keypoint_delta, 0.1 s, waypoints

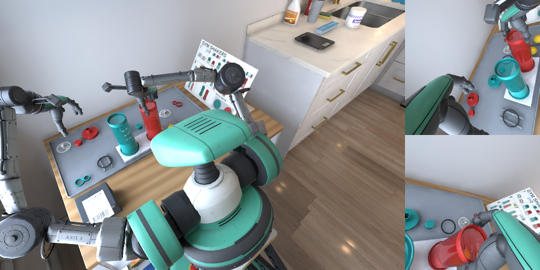R -249 582 672, 0 100 2, -3 -2 100, 64, tips 7 8 124, 25 85 125, 8 88 125, -11 43 56, -22 42 51. L -469 504 508, 1 100 1, -4 1 -100, 86, tips 16 4 124, 23 -97 125, 6 -97 125, -10 -40 66, -21 -39 59. Base. Camera 786, -1 75 66, 100 2 0

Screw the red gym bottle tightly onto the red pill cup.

R499502503501499513503501483t505518499i498492500m499490499r500500500l501498501 L500500502498500494500501503t500500500i500500500m500500500r500499500l500500500 B500500500
